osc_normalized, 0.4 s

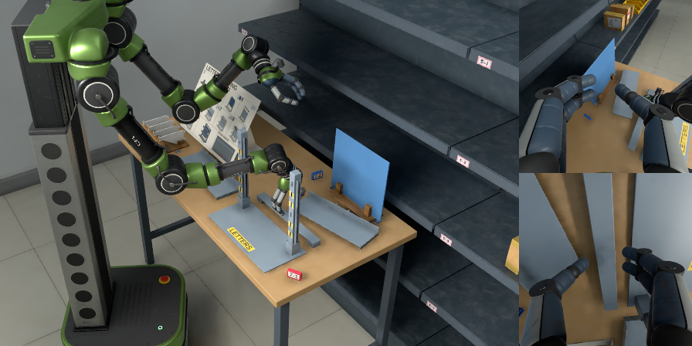R 645 -108 60, -6 -3 -100, -85 -52 7, 46, tips 0 -32 146, 12 31 147, -12 31 147. L 685 50 406, 76 -38 -52, -53 -83 -17, 26, tips 0 22 146, 12 -21 146, -12 -21 147. Base. Camera 442 -1855 1421, 5 82 -57, 100 -6 0

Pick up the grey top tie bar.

[0.002, -0.006, -0.025, 0.000, -0.006, 0.000, 0.27, 0.000, 0.000, 0.000, 0.000, 0.000, 0.000, 0.000, 0.000, 0.000, 0.000, 0.000, 0.000, 0.000, 0.000, 0.000, 0.58, 0.000, 0.000, 0.000, 0.000, 0.000, 0.000, 0.000, 0.000, 0.000, 0.000, 0.000, 0.000]
